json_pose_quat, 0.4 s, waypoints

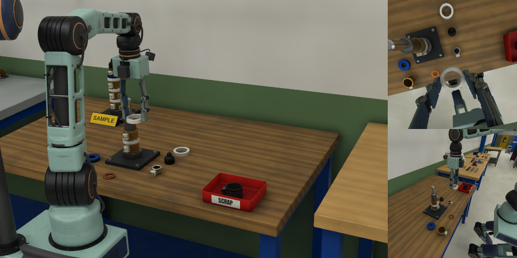R 440 66 224, 0 0 -100, -2 -100 0, 57. Base. Camera -904 -822 818, 82 42 -38, 44 -90 -4
{"arm": {"position": [0.440, 0.066, 0.224], "rotation": [0.002, 1.000, -0.011, -0.002], "gripper": 0.057}, "base": [0.000, 0.000, 0.000]}

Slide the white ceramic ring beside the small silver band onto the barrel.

{"arm": {"position": [0.502, 0.120, 0.261], "rotation": [0.001, 1.000, -0.011, -0.003], "gripper": 0.051}}
